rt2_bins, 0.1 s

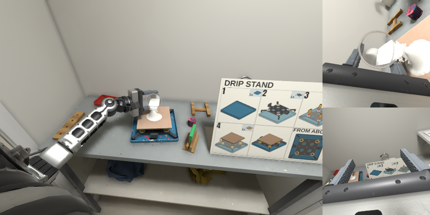R 397 -179 585, 86 48 -19, 49 -87 0, 110. L 549 367 130, 89 -42 -17, -24 -13 -96, 58. Base. Head 33 38. Camera 112 47 500, 66 43 -61, 55 -84 0

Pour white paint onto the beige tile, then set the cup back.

0 128 128 128 128 128 128 0 128 127 130 132 121 124 127 128 128 128 128 128
